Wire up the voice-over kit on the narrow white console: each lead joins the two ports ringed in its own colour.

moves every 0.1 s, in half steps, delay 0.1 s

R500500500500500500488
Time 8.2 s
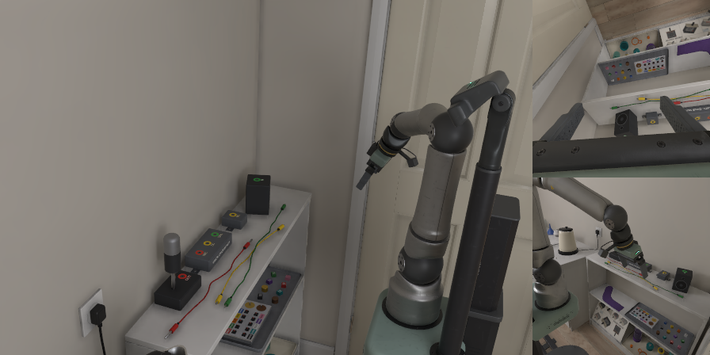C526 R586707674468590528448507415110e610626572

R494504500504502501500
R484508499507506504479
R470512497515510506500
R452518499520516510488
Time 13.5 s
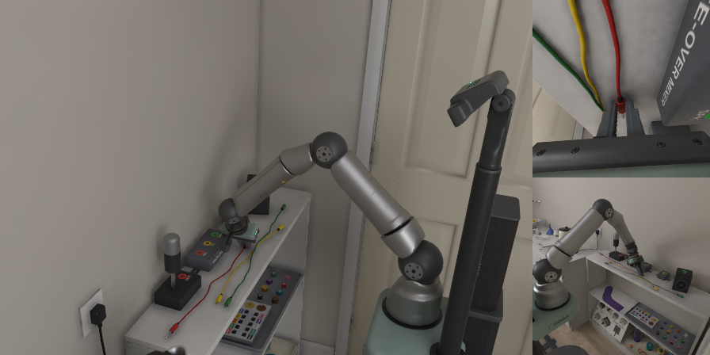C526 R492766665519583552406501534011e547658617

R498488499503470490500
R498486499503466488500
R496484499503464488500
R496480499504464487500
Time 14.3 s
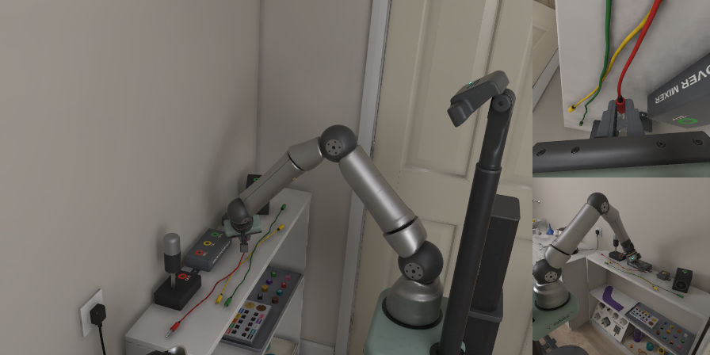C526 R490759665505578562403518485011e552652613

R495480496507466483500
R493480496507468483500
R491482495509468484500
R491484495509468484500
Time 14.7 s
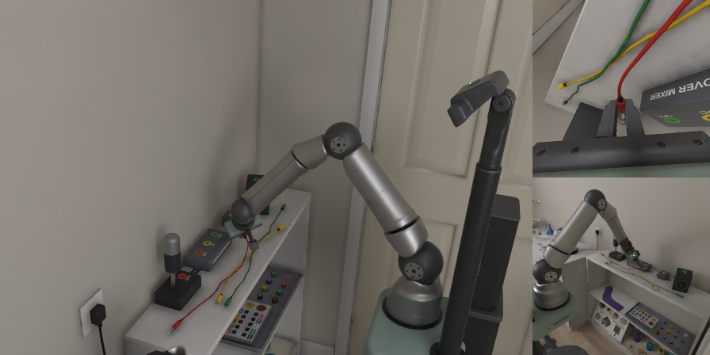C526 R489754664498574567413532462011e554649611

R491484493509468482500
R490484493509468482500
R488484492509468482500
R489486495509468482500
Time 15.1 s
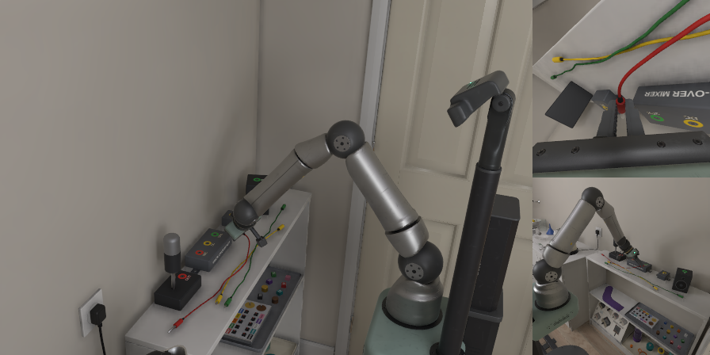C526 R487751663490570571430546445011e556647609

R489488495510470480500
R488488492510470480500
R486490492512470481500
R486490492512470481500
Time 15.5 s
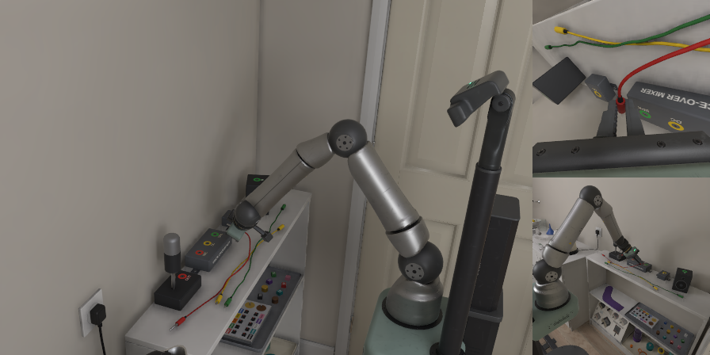C526 R484748661484567573450558436011e557645607

R488492492509472482500
R493494496505482489500
hold
hold
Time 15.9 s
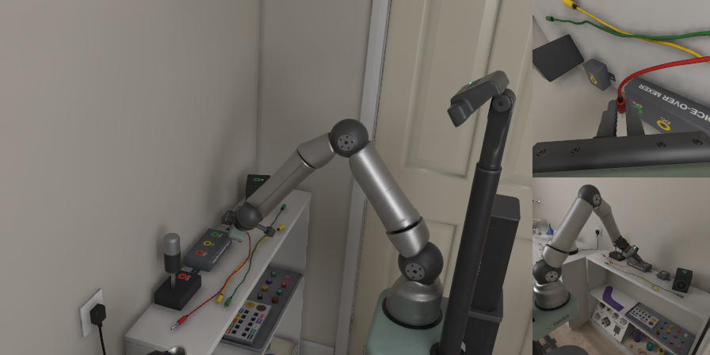C526 R482746660478564574471568433011e557645606

hold
R493496496507488491500
R488494492512476481500e501500502
R486492490512472479500
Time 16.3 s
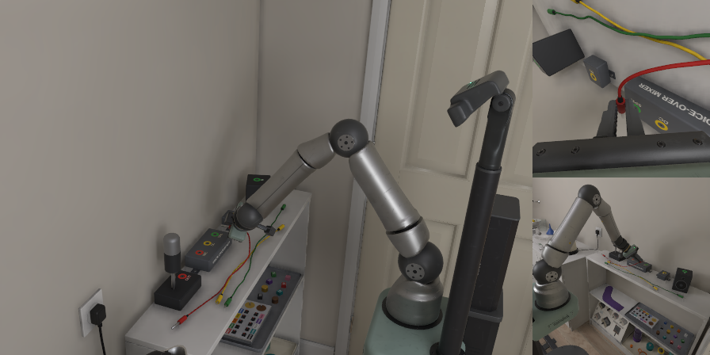C526 R481746659476562574479571433011e557645605

R488492492512472479500
R484492491512470479500
R483494493512470479500
R485494494512472479500
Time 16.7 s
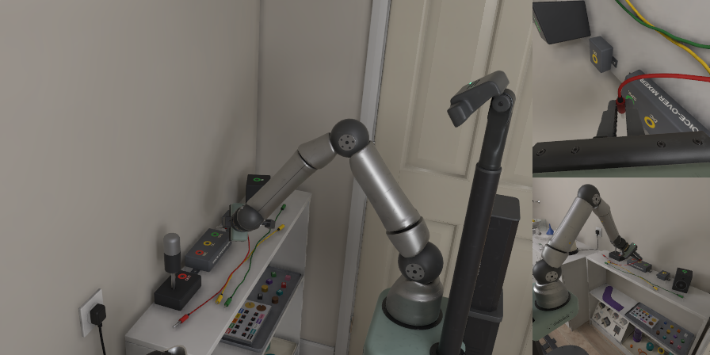C526 R477744658470560574506579439011e557644605

R488494492512472481500
R487494494512470481500
R485494494512470479500
R486494492514472479500
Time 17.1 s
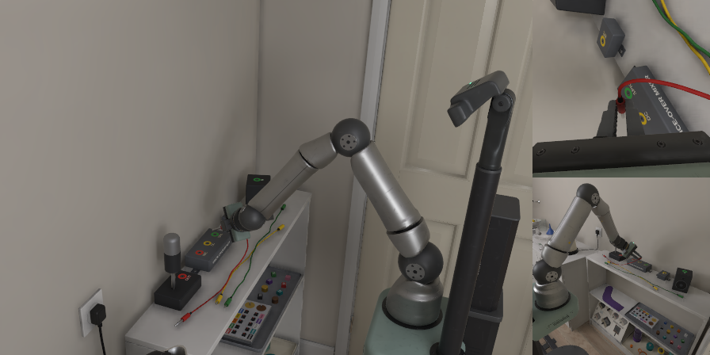C526 R474743656462558572532581451011e558644604

R486494492514472479500
R486494492514472479500
R486494492514472479500
R486496490514470481500
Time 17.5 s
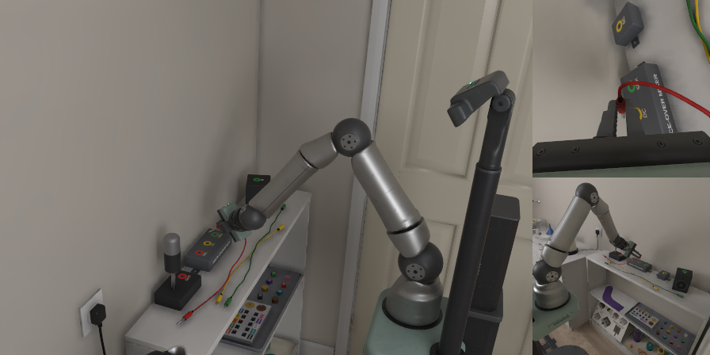C526 R471742654456557570554579470011e558643603

R487496488514470481500
R487496488514472481500
R485496485514472481500
R484498483516470482500
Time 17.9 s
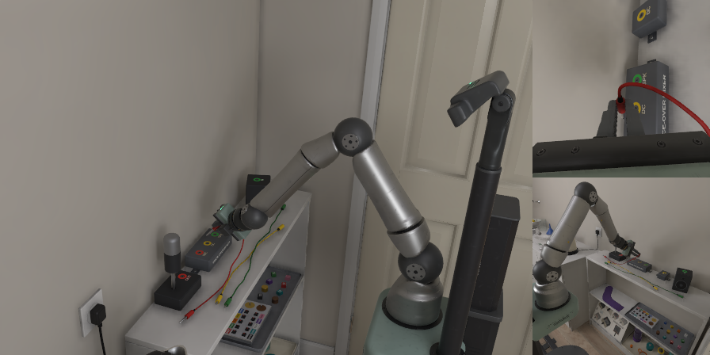C526 R468741652449556565569572492011e559642602

R483496480516470482500
R483498480516470482500
R485498481516470482500
R485500479515472484500
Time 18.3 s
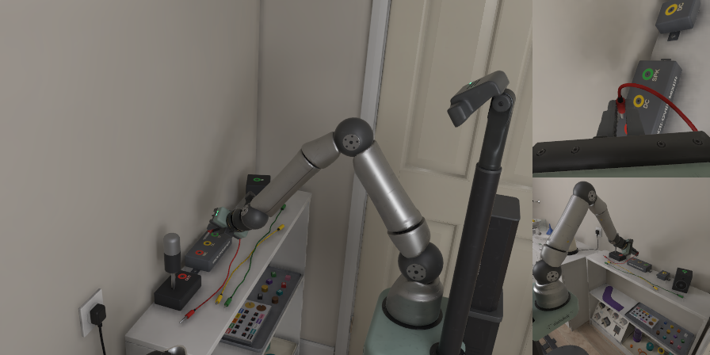C526 R464740647443556560578560518011e559642601

R485500479517470484500
R485502481517470484500
R484502483517470486500
R486504483517470486500
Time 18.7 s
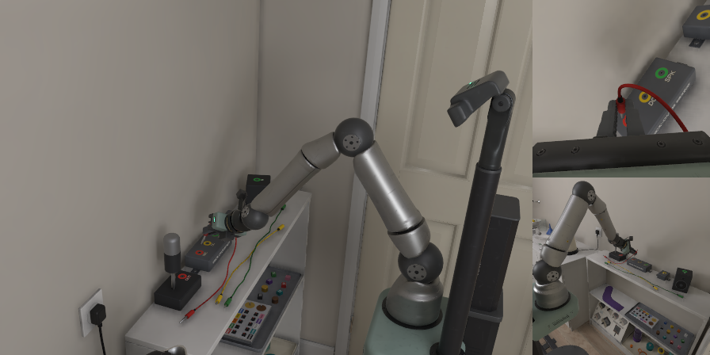C526 R461741643437556553577547543011e559642600

R489504487518470487500
R489506488518470487500
R490506491518470487500
R491508495518468488500
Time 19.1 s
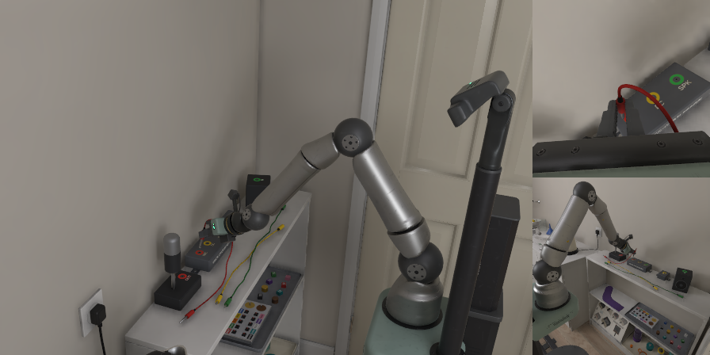C526 R458742640431556546569531566011e559642601

R492508498519468491500
R492508498519470491500
R494508498519470491500
R496506499519470491500
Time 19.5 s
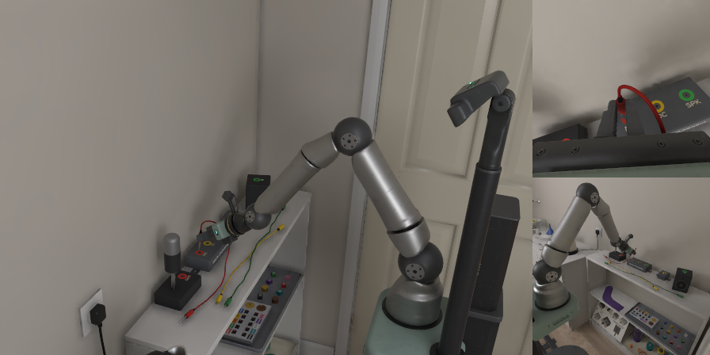C526 R457743639425556537552515584011e559643605

R498506501519472493500
R498504501516480496500
R499502502511486499500
hold
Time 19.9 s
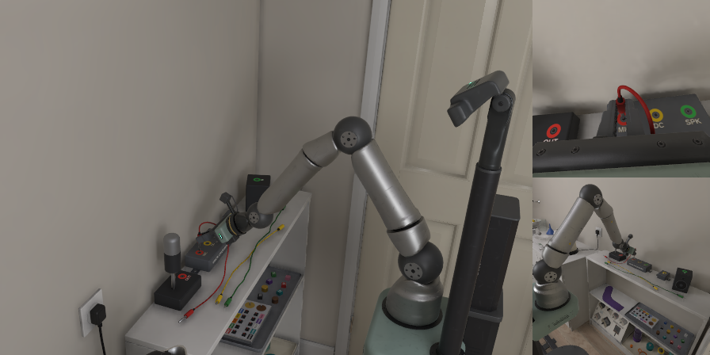C526 R456745639422555530536501593011e560644609

hold
hold
hold
R499500502
R498502501
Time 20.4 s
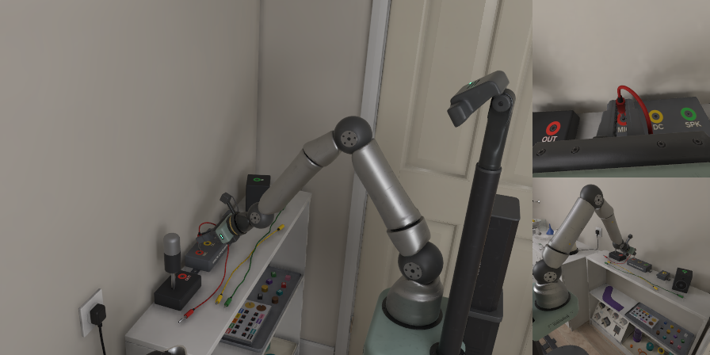C526 R456744639421554529535500594011e560644610

R498506501
R499508502502500501500
R500510500
R500510500
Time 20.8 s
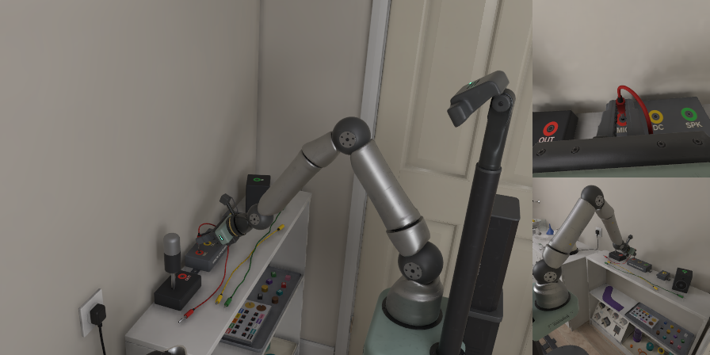C526 R456746640421554529535499594011e560645611

R500510500
R500510500
R500514500e496508513
R500512500e496508513
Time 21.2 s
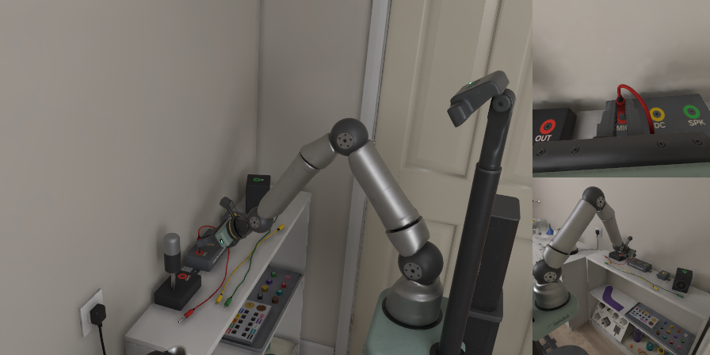C526 R456748640421554529535499594011e558646612

R500510500e496506507
R500512500e494506505
R500514500e494506505
R500514500e494506505
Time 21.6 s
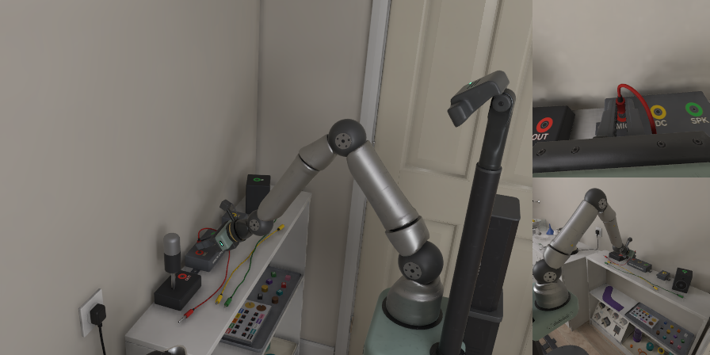C526 R456750640421553530535499594011e557648614

R500514500e493506504
R499516502e493508504
R499518502
R499520502
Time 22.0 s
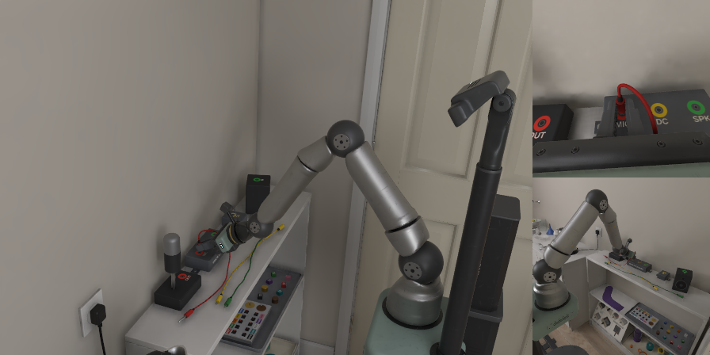C526 R456752640421553530534499594011e556649614

R500520500
R500522500
R500522500
R499524502
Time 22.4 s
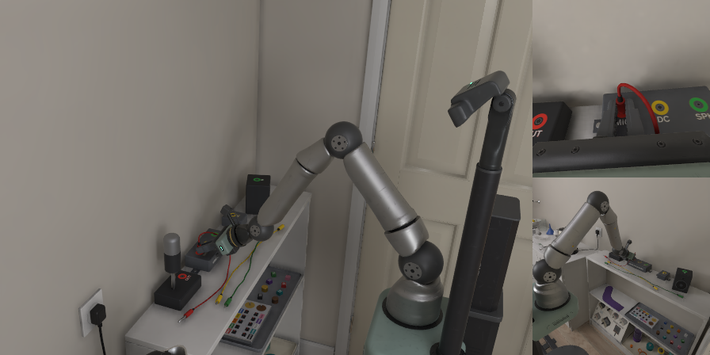C526 R456754640420552530535499594011e555650615

R499528502
R499534502
R500538500
R498502501499500498500
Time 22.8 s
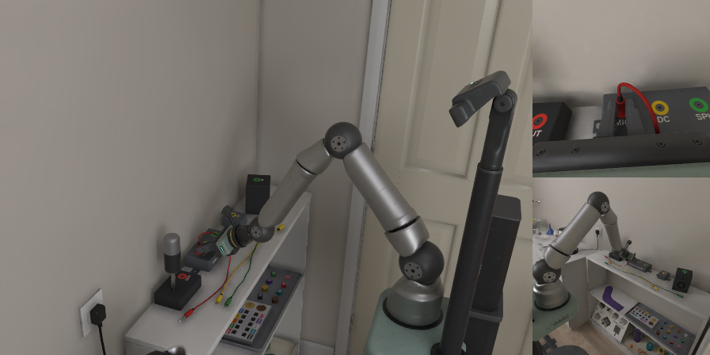C526 R456754640419550530534499594011e555651616

hold
hold
hold
hold
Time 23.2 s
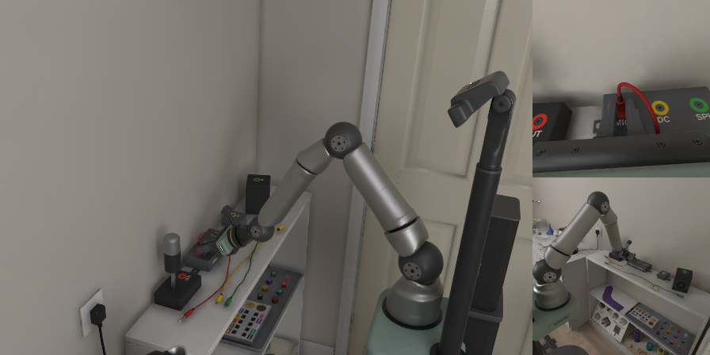C526 R456754640419551530534500594011e555651616

hold
hold
R498500501
hold
hold
R498500501500500500515
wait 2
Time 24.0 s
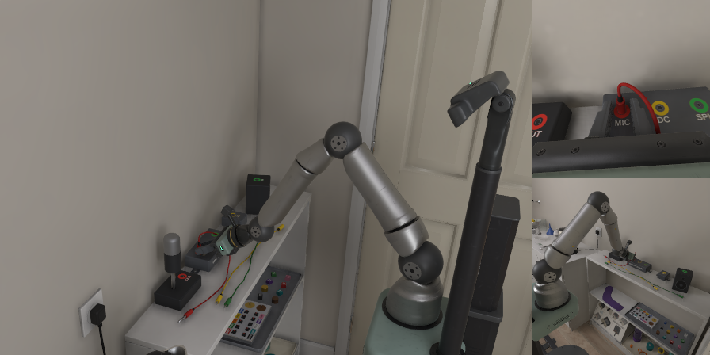C526 R455754640419551530534500594026e555650616

hold
R502496499496500499500
R505492497492502500500
R512488495483504501500
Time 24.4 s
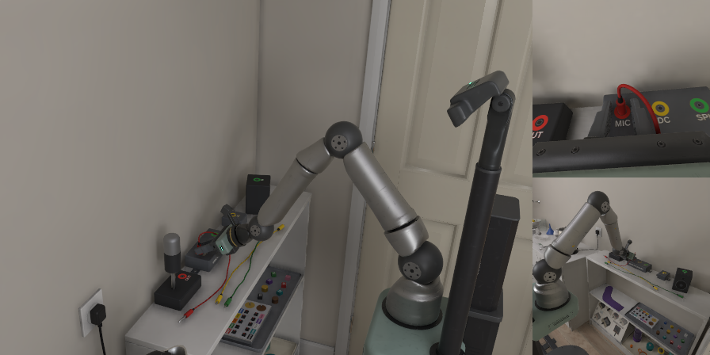C526 R456753640420552529535501594026e556650616

R515482490472506502500
R522476488466508501500
R525476484465508500500
R526474482463508500500
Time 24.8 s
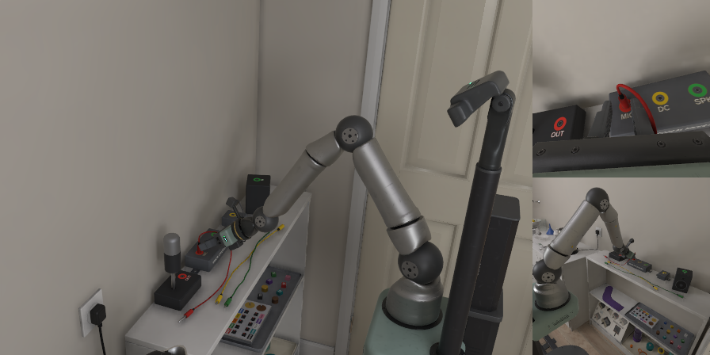C526 R460749637420557522540521589026e563647619

R526476481463508500500
R526476474463510498500
R525480472463510498500
R521482469464510496500
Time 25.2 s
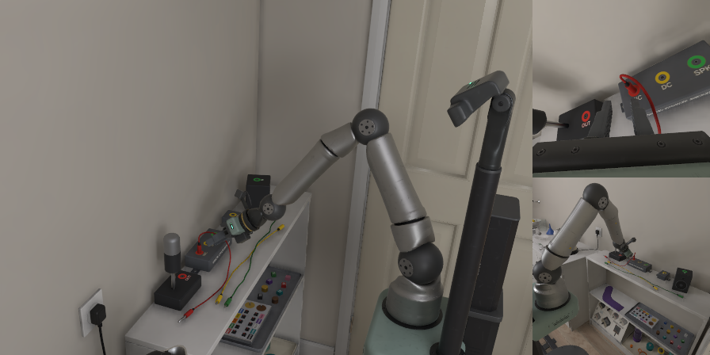C526 R466744632422562510546545576026e574643623

R518484468464510494500
R511486462464510494500
R508488459464512494500
R501490454465512492500
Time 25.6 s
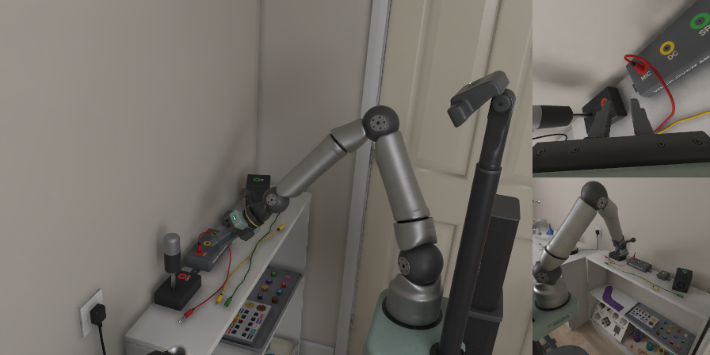C526 R469741625425566500553560560026e581642626

R494494450465512492500
R490498449465512490500
R488498447465512490500
R486500446468514489503
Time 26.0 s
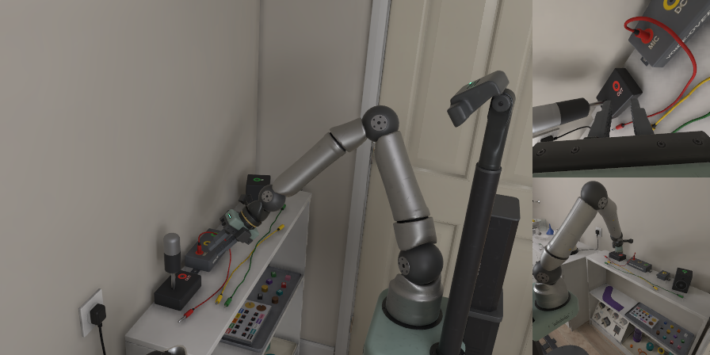C526 R468739613430570487564569533026e581642625

R486504446468514487500
R483506445468514487500
R483510449467514486500
R483512449467514484500
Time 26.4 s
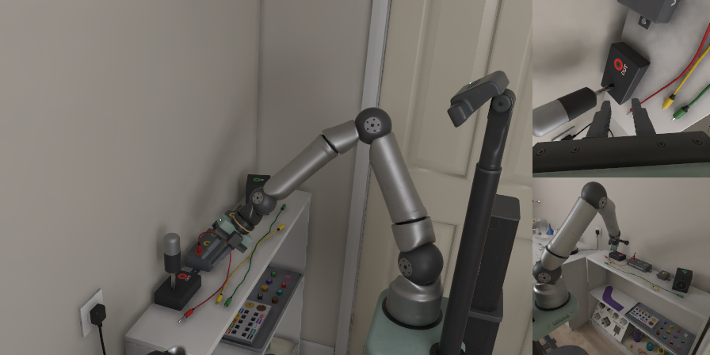C526 R465740601435573477573568508029e575642622

R485514452470514483500
R484516454470514483500
R485518458470514483500
R484522462472514482500
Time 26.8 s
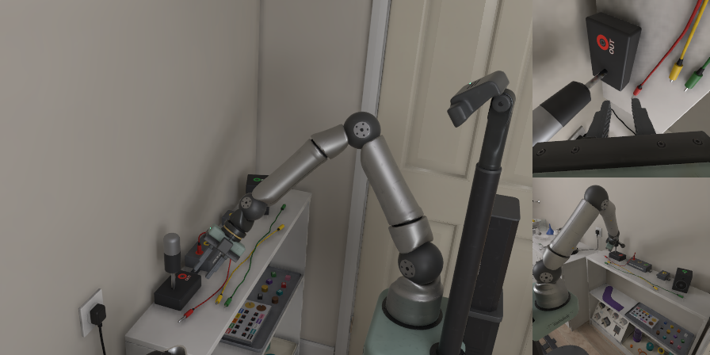C526 R461743590442574466581556484029e568645621

R485524466473514480500
R486524471473514480500
R488526476473516480500
R490528478473516478500
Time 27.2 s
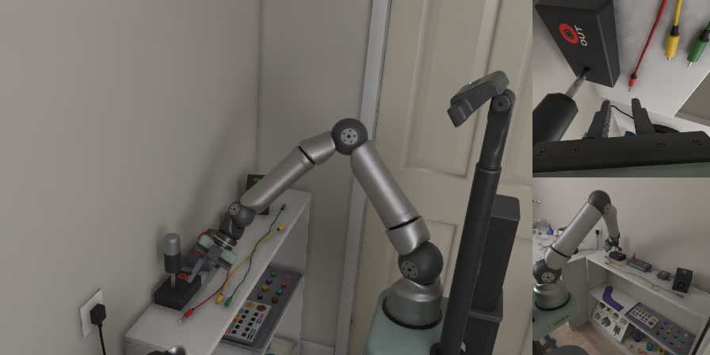C526 R458749583449574456586537465029e560649619

R490528483474514476500
R491526487476514476500
R493522490478514477500
R494518492481510480500
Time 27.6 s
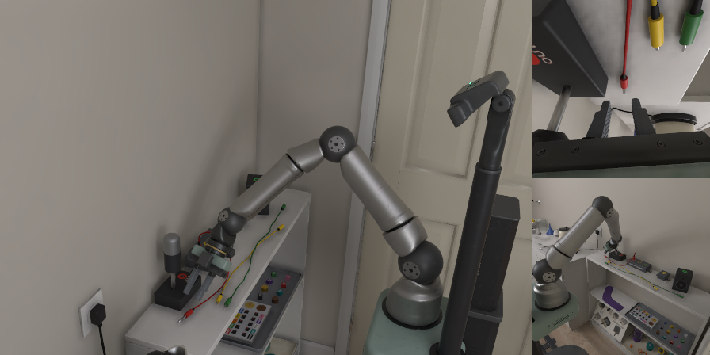C526 R456755580458573447585513450029e552655619

R495514496485508485500
R499508498492504491500
hold
hold
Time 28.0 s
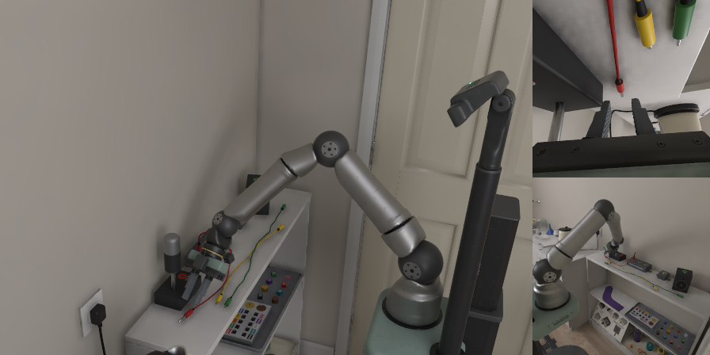C526 R455757579462572442584500445029e548658619

hold
R499504498500502500492
R497510495
R496516493
R498520493499500502500
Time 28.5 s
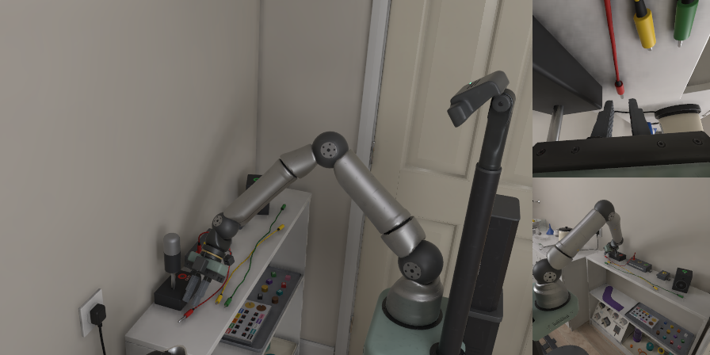C526 R455759578462572442583500444021e548659619

R499524496
R499524498
R499520498
R500514500
